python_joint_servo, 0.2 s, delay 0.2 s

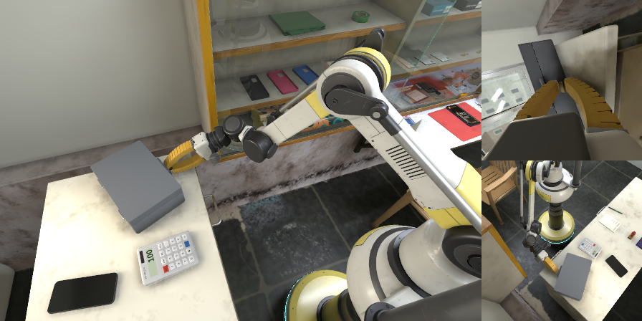R joints -25 63 148 61 62 15, 614 492 236, 10 90 -43, -5 -42 -90, 13. Torso joints 204. Camera 59 493 906, 56 -27 -78, -41 -91 2
arm.servo_j([-0.434, 1.098, 2.587, 1.067, 1.084, 0.254])
arm.gripper.move(0.013)
torso.move(0.204)

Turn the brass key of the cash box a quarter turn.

arm.servo_j([-0.440, 1.101, 2.588, 1.070, 1.077, 0.253])
arm.gripper.move(0.000)
